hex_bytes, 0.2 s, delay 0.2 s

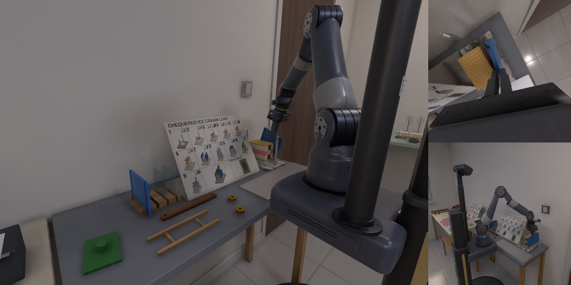R 315 215 1049, -16 96 22, 88 4 48, 7. Base. Camera 385, 0 25 97, 100 0 0

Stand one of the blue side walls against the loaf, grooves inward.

7FC7F180B800800800FFF800800800
